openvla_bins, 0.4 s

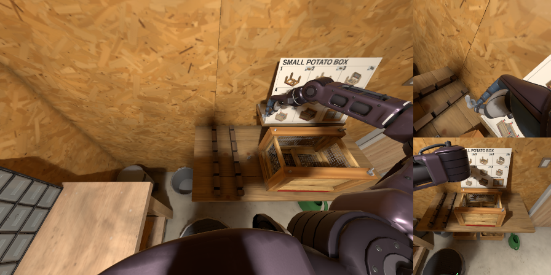R 271 -104 605, -16 65 74, -29 -75 60, 0, tips 12 35 105, 14 46 105, 5 38 53, -8 35 48, -18 34 44. Base. Head -11 54. Camera 754, 0 -58 -81

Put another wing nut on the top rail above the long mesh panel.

166 136 145 146 73 26 0 128 128 128 128 128 128 128 128 128 128 128 128 128 128 128 128 128 128 128 128
